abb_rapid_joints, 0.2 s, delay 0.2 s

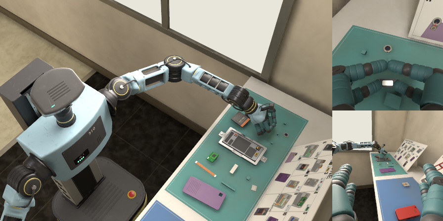R joints 24 57 31 98 -43 93 -132, 392 -335 289, 27 96 -7, 96 -26 10, 112, tips 19 -66 131, 19 66 131, -19 66 131, -19 -66 131. L joints 58 73 -52 81 -121 50 -62, 631 549 34, 73 23 -65, 30 -95 0, 0, tips 19 7 108, 19 -7 108, -19 -16 110, -19 17 110. Torso joints 521. Base. Camera 763 -325 1290, -36 45 -82, 80 59 -3
T_ROB_R: MoveAbsJ [23.6,57.0,31.3,98.3,-43.3,93.0,-132.3], vmax, fine, tool0;
T_ROB_R: g_MoveTo 111.7;
T_ROB_R: Set_thumb [18.6,-65.8,131.2];
T_ROB_R: Set_index [18.6,65.7,131.2];
T_ROB_R: Set_middle [-18.6,65.7,131.2];
T_ROB_R: Set_ring [-18.6,-65.7,131.2];
T_ROB_L: MoveAbsJ [58.3,73.1,-51.5,80.7,-121.1,50.5,-62.2], vmax, fine, tool0;
T_ROB_L: g_MoveTo 0.0;
T_ROB_L: Set_thumb [18.6,6.7,107.9];
T_ROB_L: Set_index [18.6,-7.3,108.2];
T_ROB_L: Set_middle [-18.6,-16.0,110.0];
T_ROB_L: Set_ring [-18.6,16.6,109.9];
Set_torso [520.6];
Set_base [0.0,0.0,0.0];

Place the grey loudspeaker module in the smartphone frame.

T_ROB_L: MoveAbsJ [53.8,86.3,-51.1,105.7,-117.7,49.5,-54.8], vmax, fine, tool0;
T_ROB_L: Set_thumb [18.6,-1.4,100.8];
T_ROB_L: Set_index [18.6,5.0,97.5];
T_ROB_L: Set_middle [-18.6,1.5,96.4];
T_ROB_L: Set_ring [-18.6,-0.9,96.4];
Set_base [-0.1,0.0,0.0];
